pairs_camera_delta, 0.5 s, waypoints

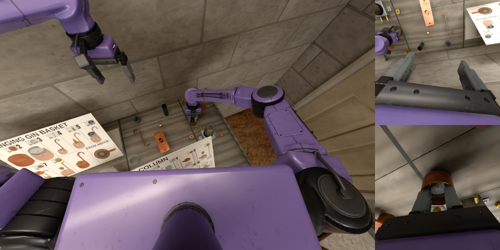R 32 -35 816, 2 58 82, 99 -12 6, 30. L -240 -157 421, 0 41 91, -100 4 -2, 94. Base. Head -2 66. Camera 758, 0 -41 -91

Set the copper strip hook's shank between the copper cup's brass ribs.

R: position x=+0 y=-5 z=-11 grip=-10 | L: position x=+0 y=+0 z=+0 | base forward=+0 left=+0 turn_left=+0.0
